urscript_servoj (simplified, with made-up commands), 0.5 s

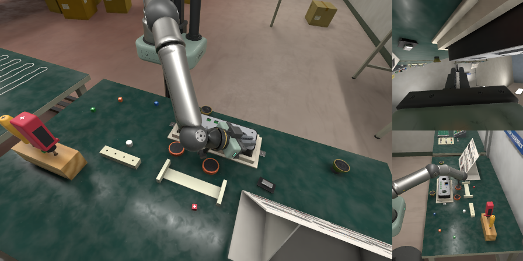R joints -31 76 10 52 60 74 56, 470 559 83, -57 72 -39, -79 -62 0, 8. Torso joints 544. Base. Camera 888 486 550, -63 -18 -76, -34 94 6
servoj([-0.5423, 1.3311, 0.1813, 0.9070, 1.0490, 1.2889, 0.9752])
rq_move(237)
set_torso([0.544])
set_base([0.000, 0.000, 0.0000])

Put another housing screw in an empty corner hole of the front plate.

servoj([-0.5325, 1.3231, 0.1880, 0.9470, 1.0568, 1.2556, 0.9179])
rq_move(255)
set_base([0.000, 0.000, -0.0001])
